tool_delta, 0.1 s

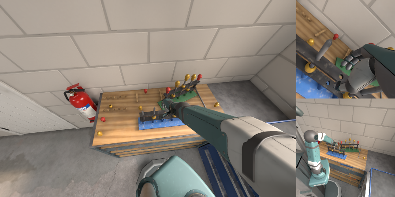R 111 571 311, -4 100 0, -11 -1 99, 43, tips 15 18 124, 24 76 125, 6 76 126. Base. Head 53 54. Camera 763, 0 81 58, 100 0 0

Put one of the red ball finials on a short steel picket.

R504500485500500499500t500500500i500500500m500501500 B500500500
